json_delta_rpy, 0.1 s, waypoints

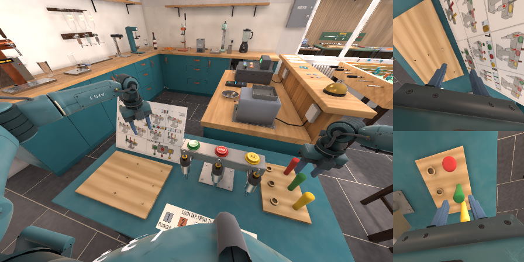R 472 -341 147, 0 0 -100, -10 -100 0, 46. L 523 350 210, -1 0 -100, 75 -67 0, 54. Base. Head 11 40. Camera 112 17 592, 75 15 -64, 19 -98 0

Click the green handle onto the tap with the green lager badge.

{"right": {"position": {"x": 0.2, "y": -1.0, "z": -27.0}, "rotation": {"roll": -0.1, "pitch": 0.1, "yaw": 0.3}}, "left": {"position": {"x": 0.2, "y": -0.4, "z": -0.1}, "rotation": {"roll": -0.2, "pitch": -0.2, "yaw": -0.1}}, "base": {"forward": -0.4, "left": 0.0, "turn_left": 0.0}}
